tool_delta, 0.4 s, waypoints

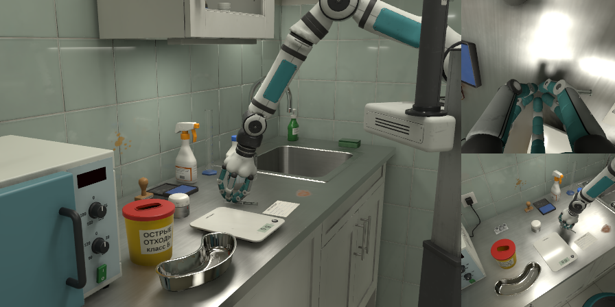R 0 463 1370, -27 95 14, 25 21 -95, 15, tips 0 -14 146, 15 -5 147, 7 14 146, -10 12 146, -15 -5 146. Camera 490, 0 23 97, 100 1 0

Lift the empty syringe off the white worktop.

R497495486498506514526t500485500i514496500m510510501r492511500l487496500
